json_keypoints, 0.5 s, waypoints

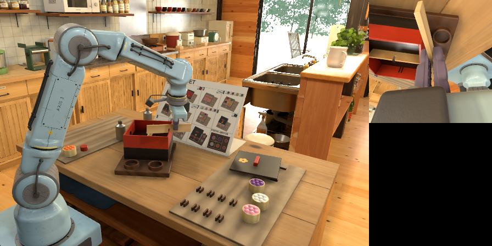R 482 -182 181, 7 11 -99, -68 -72 -13, 4. Base. Camera -310 -752 563, 78 52 -36, 56 -83 2
{"arm": {"points": [474.2, -195.2, 299.9, 490.6, -173.5, 182.4, 474.2, -190.8, 179.4]}, "base": [0.0, 0.0, 0.000]}

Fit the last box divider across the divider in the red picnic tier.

{"arm": {"points": [512.8, -64.3, 277.5, 537.7, -45.1, 161.3, 520.7, -55.0, 157.7]}, "base": [0.0, -0.1, 0.000]}
